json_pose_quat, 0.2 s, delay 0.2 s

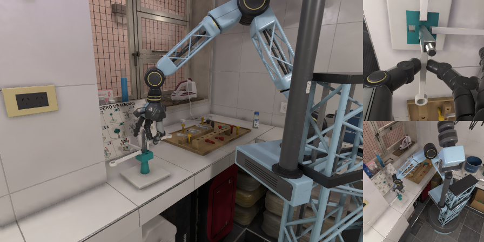R 380 532 166, 9 2 -100, 91 40 9, 4, tips 0 -15 175, 30 100 175, 0 13 177, -30 100 175. Base. Camera -502 727 503, 90 -34 -27, -35 -94 1
{"arm": {"position": [0.380, 0.532, 0.166], "rotation": [0.031, 0.547, 0.836, 0.035], "gripper": 0.004, "thumb": [0.000, -0.015, 0.175], "index": [0.030, 0.100, 0.175], "middle": [0.000, 0.013, 0.177], "ring": [-0.030, 0.100, 0.175]}, "base": [0.000, 0.000, 0.000]}

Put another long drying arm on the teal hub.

{"arm": {"position": [0.379, 0.533, 0.154], "rotation": [0.034, 0.546, 0.837, 0.024], "gripper": 0.000, "thumb": [0.000, 0.004, 0.167], "middle": [0.000, -0.016, 0.162]}}
